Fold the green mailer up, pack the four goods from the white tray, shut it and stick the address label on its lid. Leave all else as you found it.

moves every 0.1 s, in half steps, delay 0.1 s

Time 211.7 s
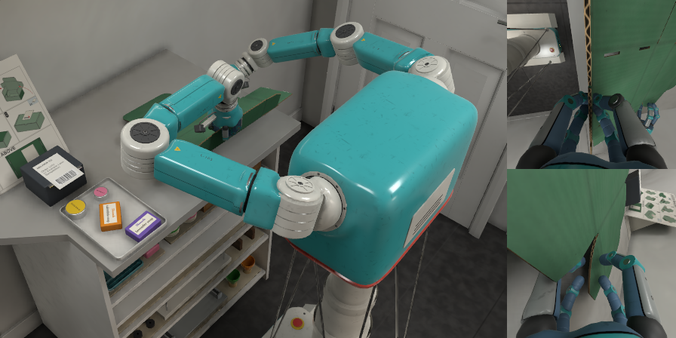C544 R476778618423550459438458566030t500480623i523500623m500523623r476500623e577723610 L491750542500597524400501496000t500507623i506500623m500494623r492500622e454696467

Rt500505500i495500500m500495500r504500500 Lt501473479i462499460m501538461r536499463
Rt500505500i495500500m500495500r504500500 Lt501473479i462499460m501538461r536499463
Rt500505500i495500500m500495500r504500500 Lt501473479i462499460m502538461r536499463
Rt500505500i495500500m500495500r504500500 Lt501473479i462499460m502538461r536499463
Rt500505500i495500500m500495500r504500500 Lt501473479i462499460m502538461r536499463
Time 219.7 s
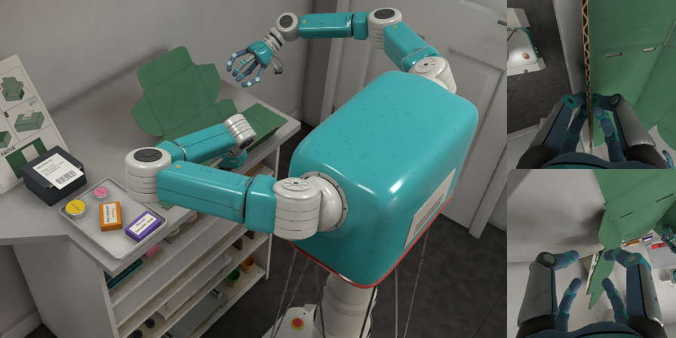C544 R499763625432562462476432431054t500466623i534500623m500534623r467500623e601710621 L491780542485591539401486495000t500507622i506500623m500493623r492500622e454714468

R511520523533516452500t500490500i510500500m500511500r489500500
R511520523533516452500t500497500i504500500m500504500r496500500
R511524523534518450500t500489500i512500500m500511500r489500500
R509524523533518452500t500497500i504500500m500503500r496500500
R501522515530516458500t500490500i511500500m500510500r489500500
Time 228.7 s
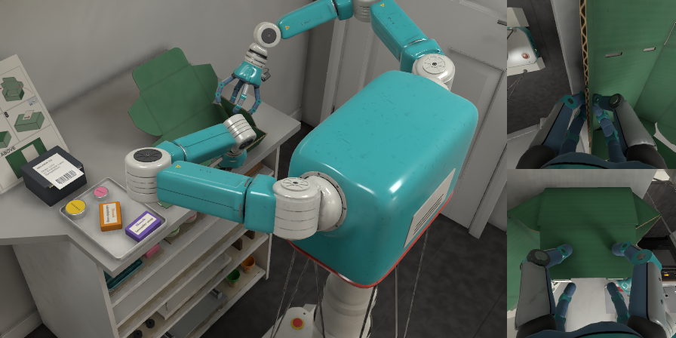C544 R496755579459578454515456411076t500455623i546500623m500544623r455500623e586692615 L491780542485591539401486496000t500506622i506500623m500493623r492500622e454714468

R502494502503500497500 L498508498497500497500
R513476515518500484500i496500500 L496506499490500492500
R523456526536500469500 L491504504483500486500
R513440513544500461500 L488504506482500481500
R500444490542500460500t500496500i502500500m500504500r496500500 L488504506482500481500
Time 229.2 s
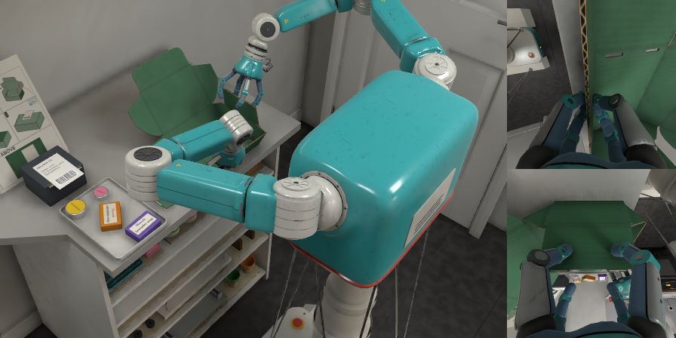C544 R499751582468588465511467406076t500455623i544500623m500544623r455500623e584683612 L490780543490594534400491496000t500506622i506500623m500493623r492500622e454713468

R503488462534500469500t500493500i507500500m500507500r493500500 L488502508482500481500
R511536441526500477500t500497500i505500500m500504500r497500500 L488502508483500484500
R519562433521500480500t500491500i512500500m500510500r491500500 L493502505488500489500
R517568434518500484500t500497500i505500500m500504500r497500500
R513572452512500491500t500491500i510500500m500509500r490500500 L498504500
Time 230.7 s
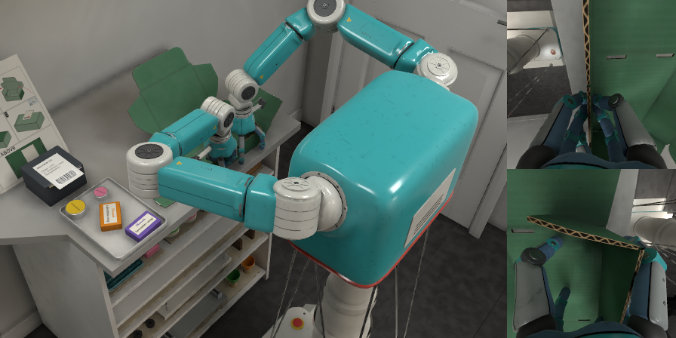C544 R501783567500600500505500400105t500441623i559500623m500560623r441500623e555689591 L488779545505598521400506497000t500506622i507500623m500493623r492500622e455713470

R497520503t500508500i491500501m500489501r510500501
R497520503i491500501m500490501r508500501
R499520504
hold
hold
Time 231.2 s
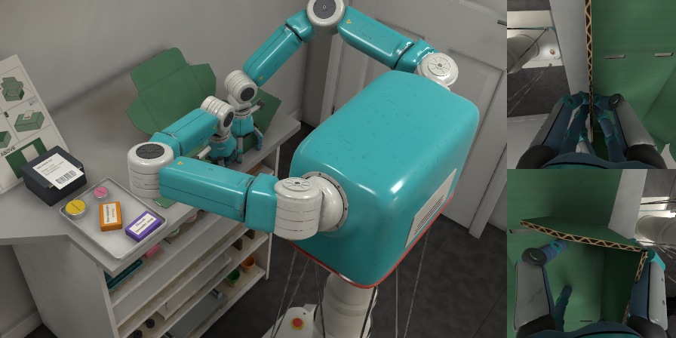C544 R500784567498600500505500400093t500446623i553500623m500553623r445500623e554689591 L488779545505598521400506496000t500507622i507500623m500493623r492500622e455713470

Rt500501501i499500501m500499501r504500501 L498500502500500500500
hold
hold
hold
L498500502500500500500
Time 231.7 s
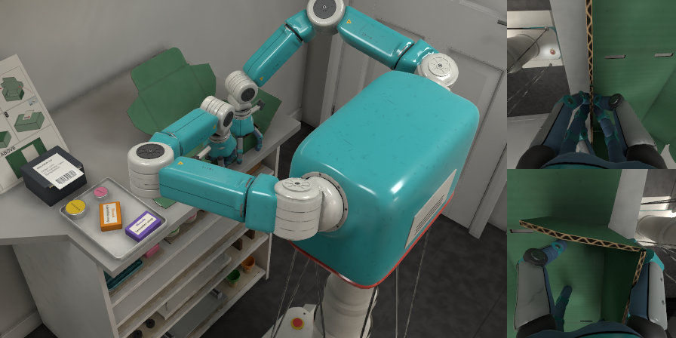C544 R500784567498600500505500400093t500447624i554500624m500553624r445500624e554689590 L488779545505598520400506496000t500507622i507500623m500493623r492500622e455713470

hold
hold
hold
Lt500473478i463500462m500537463r535500466
Rt500499500i500500501m500501500r502500500 Lt500486491i478500485m500521485r520500486
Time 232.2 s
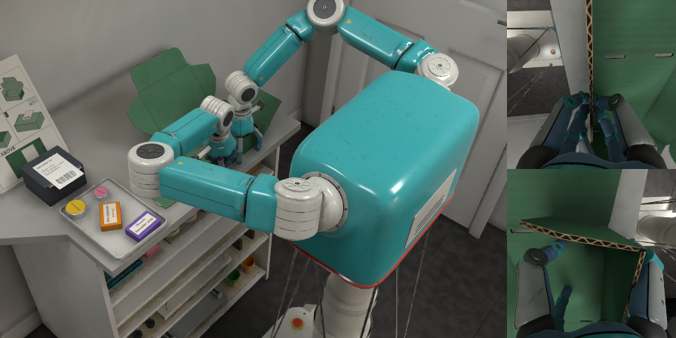C544 R500784567498600500505500400093t500447624i554500624m500553624r445500624e554689590 L488779545505598520400506496000t500507622i507500623m500493623r492500622e455713470

Rt500498500i501500500r500500501 Lt500501500i500500501m500500501r500500501
Ri502500500m500502500r499500500 Lt500502500i502500500m500498500r498500500
Rt500497500i502500499m500502500r498500500 Lt500502500i503500500m500497500r497500500
Rm500502500 Lt500503499i503500499m500496499r496500499
Ri502500500m500502500 Lt500509500i510500500m500490500r490500500
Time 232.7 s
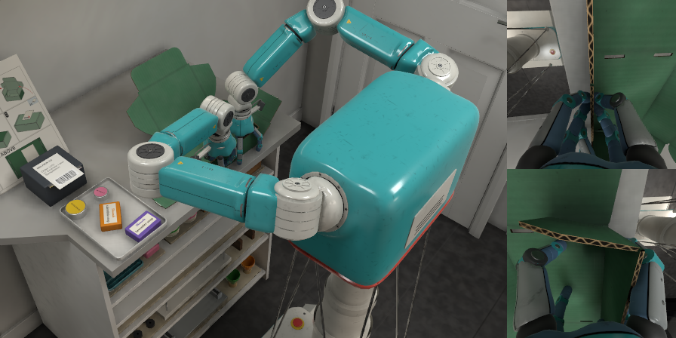C544 R500784567497600501505501400095t500447623i556500624m500555624r445500623e554689590 L488779545505598520400506496005t500509623i509500623m500491623r490500622e455713470

Rt500497500r497500501 Lt500519500i521500499m500480499r480500500
Lt500521500i521500500m500480500r479500501
Rm500501500 Lt500512500i514500500m500487500r488500501
Rt500497500 Li506500500
Rr496500500 Li501500500
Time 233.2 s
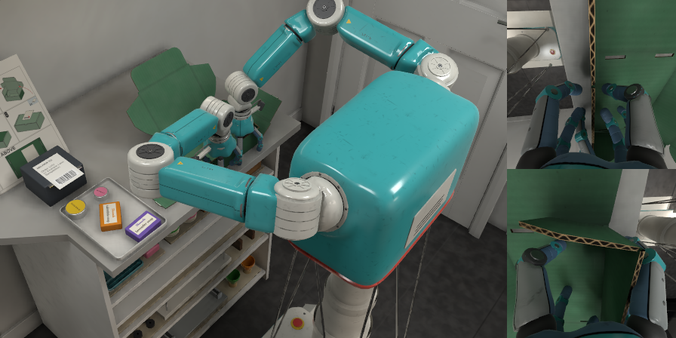C544 R500784567497600501505501400098t500446623i558500624m500558624r446500623e554689590 L488779545505598520400506496046t500531623i529500623m500471623r470500623e455713470

Rr497500500
Rt500499500i498500500m500498500r499500500 L498470500500502500500
Ri497500500m500497500r500500501 L501430496
L486418491
Ri499500500r499500501 L459434481
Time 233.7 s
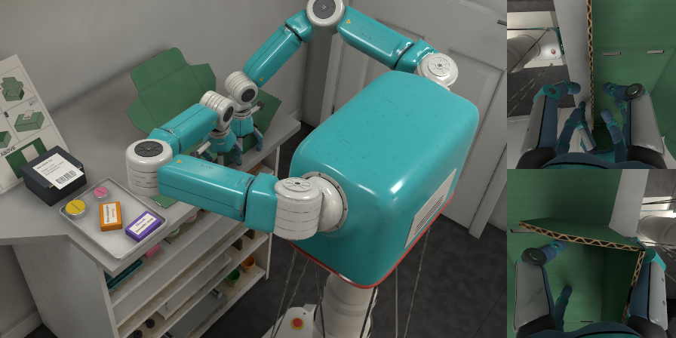C544 R500784567497600501505501400098t500446623i558500624m500557624r446500623e554689590 L488772544505598521400505497046t500530623i530500623m500471623r470500623e454709469

Rt500498501m500501500r498500501 L430458472
Ri501500500 L410478463
Rt500497500r497500500 L403488460
L401490459
Ri501500500m500501500 L400490461
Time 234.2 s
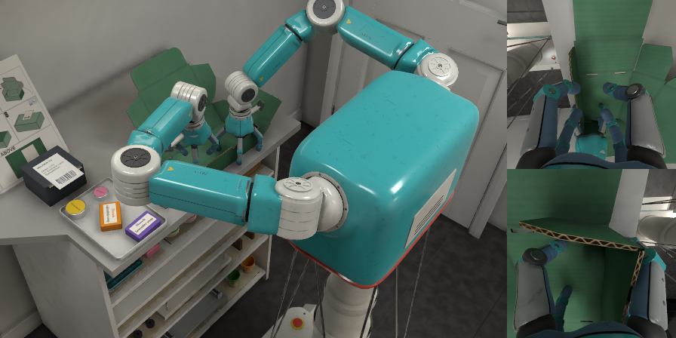C544 R500784567497600501505501400098t500446623i557500624m500557624r446500623e554689590 L470762535505598521400506497046t500530623i530500623m500471623r470500623e449703455

L402490461498498502500t500501500i502500500m500498500r499500500
Ri501500500 L404496472498490502500t500505500i505500500m500495500r495500500
Rr496500501 L408508489500478502500t500502500i502500500m500498500r498500500
L415520512500464502500t500508500i509500500m500491500r491500500
L419530531497452503500t500509500i509500500m500491500r491500500
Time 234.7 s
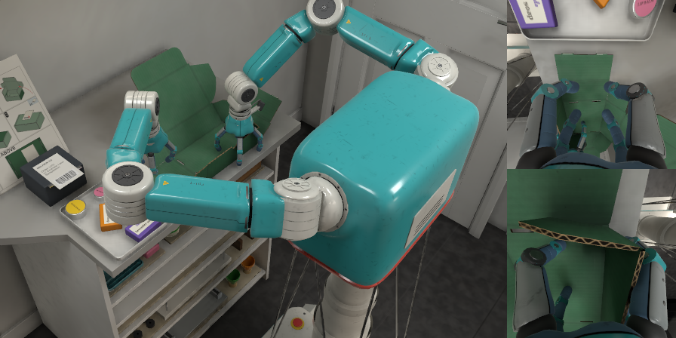C544 R500784567497600501505501400099t500446623i558500624m500558624r445500623e554689590 L444761526502598520401505488052t500533623i533500623m500468623r467500623e448703444

L421536542497446503500i509500500m500491500r491500500
L424536546499442504500t500509500i509500500m500491500r491500500
L428536547499442504500i507500500m500493500r493500500
L434534549499446504500t500513500i514500500m500486500r487500500
L464532551499460504500t500518500i520500500m500480500r481500500
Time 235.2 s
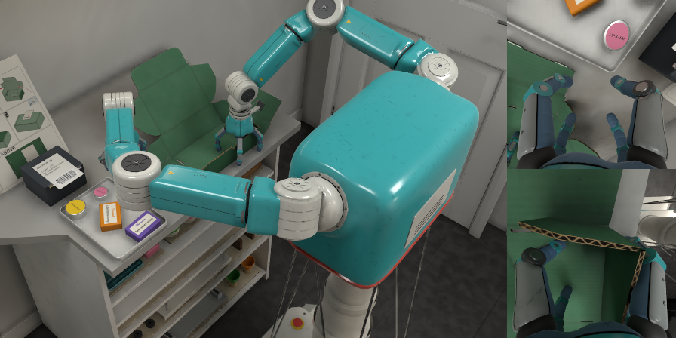C544 R499784567497600501505501400099t500446623i559500624m500558624r446500623e554689590 L422770536491598517419502442076t500545623i544500623m500456623r456500623e451709460

L502528554499478504500t500518500i518500500m500481500r482500500
L531518536500490502500
L548510505
L553504475t500501500
L556500459i501500500e474480441
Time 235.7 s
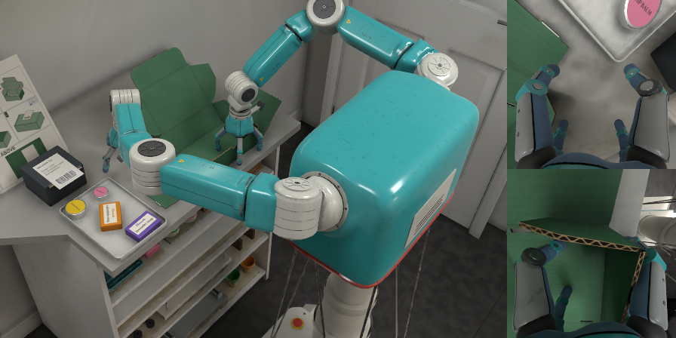C544 R499784567497600501505501400099t500446623i559500624m500558624r446500623e554689590 L424777545486598513432500426117t500565623i564500623m500435623r436500624e455712471

Rr497500500 L566502464
L571504483
L563500504
L549498517497502497500
L525498499
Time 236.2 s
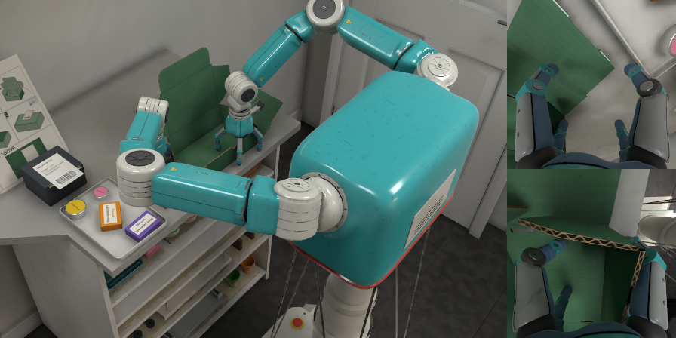C544 R499784567497600501505501400099t500445623i559500624m500558624r446500623e554689590 L442777539486598514432500426117t500566623i566500623m500436624r435500623e451709463

Rr496500501 L497498460495500495500
L480498424494498492500m500498499
L482498408492500492500
L505500407490500490500m500499500
Rr497500501 L536498414490500490500
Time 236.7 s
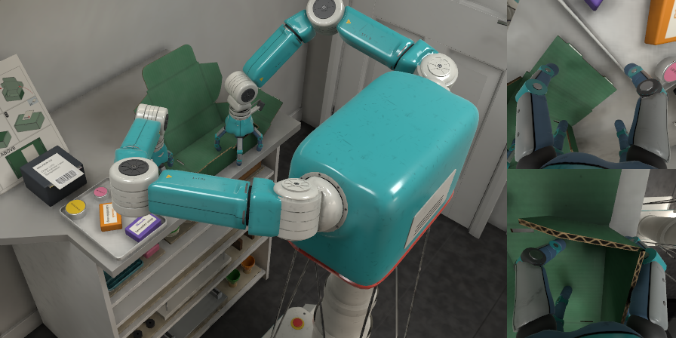C544 R499784567497600501505501400099t500445623i559500624m500558624r446500623e554689590 L442777526491599509432500426118t500566623i566500623m500434623r435500623e449708451

Ri499500500m500499500 L559498421490500490500m500501500
L568498425490500490500m500501500
Rt500498501r498500501 L566498453494500492500
L560498499495500495500e499494512
Rt500498500r497500500 L533500534
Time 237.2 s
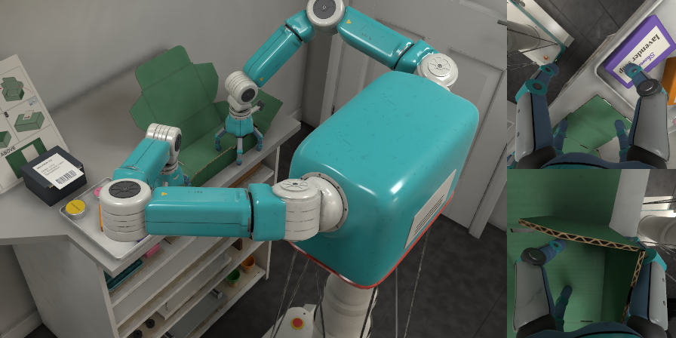C544 R499784567497600501505501400099t500445623i558500623m500557624r446500623e554689590 L457777505499600502433501426117t500566623i566500623m500435623r435500623e448705436

L496500552
L472498559500500500500
L465498564503500503500
Rt500501500i498500500m500498500r499500501 L478498569505500503500
Rt500499500 L503498570505498505500m500499500
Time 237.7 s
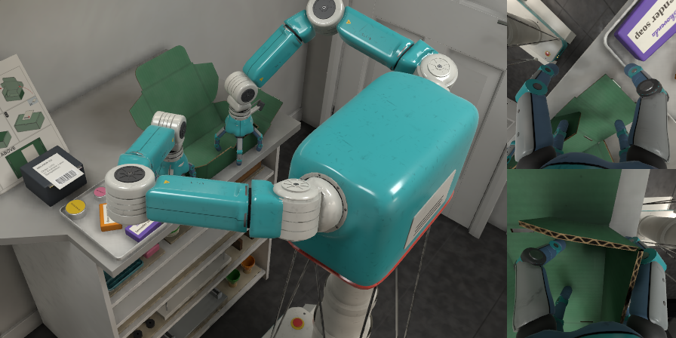C544 R499784567497600501505501400099t500445623i558500623m500557624r445500623e554689590 L457777518499600501432500426117t500566623i566500623m500435623r435500623e448707448

L505498550
Rt500500501 L488498516502500502500t500501500i501500500m500497500r498500500
L471498491502508502500
L465498484502518500500
Rt500499500 L465500490498534500500t500503500i503500500m500495499r497500500
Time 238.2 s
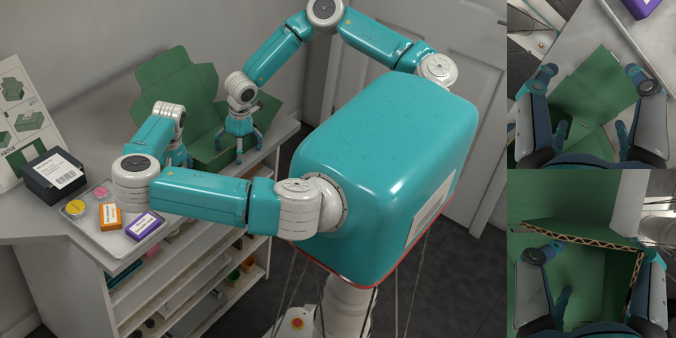C544 R499784567497600501505501400097t500446623i557500623m500556623r445500623e554689590 L454777527496600504431500428119t500566623i566500623m500434623r434500623e449708455

L467502499496552499500t500501500i501500500m500497499r499500500
L470502506496562499500t500504500i504500500m500495500r497500500
L470500507496566499500t500502500i501500500m500499500r499500500
L475500511496560499500t500504500i504500500m500497500r496500500
L486500515496550499500m500499500
